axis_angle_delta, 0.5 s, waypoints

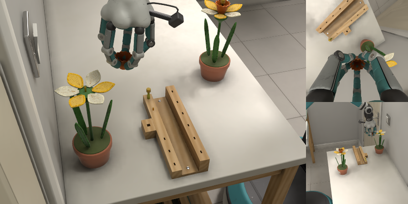R 716 40 244, 15 5 -99, 99 -2 15, 22, tips 0 -19 146, 18 -6 146, 12 16 146, -11 15 146, -17 -5 146. Base. Camera 827 668 704, -20 -71 -68, -96 27 0

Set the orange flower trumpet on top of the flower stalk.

position: 8.6 4.0 2.7; rotation: -0.12 0.03 0.99 0.4; gripper: 0.7; thumb: 0.0 0.9 -0.5; index: -1.3 0.3 -0.7; middle: -0.6 -0.9 -0.5; ring: 0.7 -1.1 -0.6; little: 1.2 0.4 -0.7
base: 0.0 0.0 0.0
